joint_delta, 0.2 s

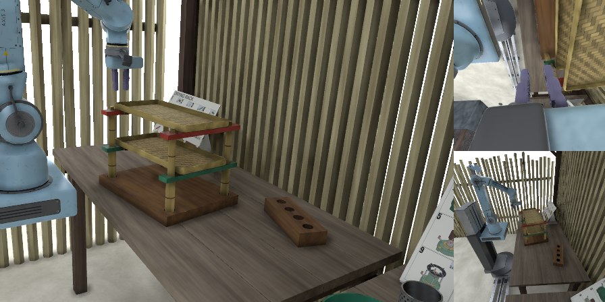R joints -4 -8 0 129 -18 68 -113, 344 26 1129, 2 1 -100, 99 16 2, 22. Torso joints 538. Base. Camera -94 -1151 1308, 56 78 -28, 82 -57 8

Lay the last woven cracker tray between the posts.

R500496500501498506498500
